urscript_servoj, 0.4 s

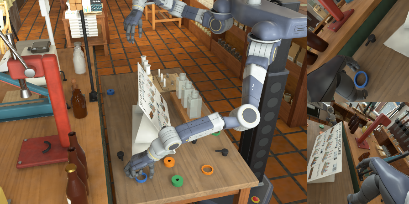R joints 52 97 -64 79 105 -82 -20, 540 -217 364, 0 0 -100, 64 77 0, 73, tips 15 3 124, 24 91 126, 6 90 126, -10 40 66, -21 39 60. L joints 48 55 -59 46 67 -53 -39, 629 389 10, 0 0 -100, -94 34 0, 61, tips 15 -9 124, 24 -85 125, 6 -85 125, -10 -40 66, -21 -39 60. Torso joints 600. Base. Camera 735 1223 861, -16 -84 -52, -98 20 -2
servoj([0.9160, 1.6846, -1.1137, 1.3726, 1.8301, -1.4332, -0.3507]) # right
rq_move(62) # right
set_thumb([0.015, 0.003, 0.124]) # right
set_index([0.024, 0.091, 0.126]) # right
set_middle([0.006, 0.090, 0.126]) # right
set_ring([-0.010, 0.040, 0.066]) # right
set_little([-0.021, 0.039, 0.060]) # right
servoj([0.8463, 0.9658, -1.0325, 0.7996, 1.1762, -0.9331, -0.6738]) # left
rq_move(92) # left
set_thumb([0.015, -0.009, 0.124]) # left
set_index([0.024, -0.085, 0.125]) # left
set_middle([0.006, -0.085, 0.125]) # left
set_ring([-0.010, -0.040, 0.066]) # left
set_little([-0.021, -0.039, 0.060]) # left
set_torso([0.600])
set_base([0.000, 0.000, 0.0000])

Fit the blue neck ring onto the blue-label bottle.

rq_move(61) # right
set_thumb([0.015, 0.002, 0.124]) # right
set_middle([0.006, 0.091, 0.126]) # right
set_little([-0.022, 0.039, 0.059]) # right
servoj([0.8431, 0.9614, -1.0305, 0.7909, 1.1764, -0.9254, -0.6817]) # left
rq_move(107) # left
set_thumb([0.015, -0.014, 0.124]) # left
set_index([0.024, -0.081, 0.125]) # left
set_middle([0.006, -0.081, 0.125]) # left
set_ring([-0.010, -0.040, 0.067]) # left
set_base([0.000, 0.000, 0.0002])
